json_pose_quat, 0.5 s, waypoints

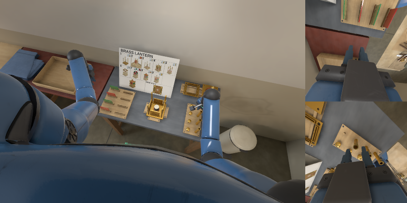R 504 -200 118, 8 -8 -99, -71 -70 0, 34. L 499 543 176, 0 0 -100, -100 0 0, 22. Base. Camera 91 16 940, 43 12 -89, 26 -97 0
{"right": {"position": [0.504, -0.200, 0.118], "rotation": [0.024, 0.921, -0.384, 0.052], "gripper": 0.034}, "left": {"position": [0.499, 0.543, 0.176], "rotation": [0.001, -0.706, 0.708, 0.003], "gripper": 0.022}, "base": [0.000, 0.000, 0.000]}

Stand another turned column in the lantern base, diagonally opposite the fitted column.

{"right": {"position": [0.505, -0.201, 0.097], "rotation": [0.021, 0.923, -0.381, 0.056]}}
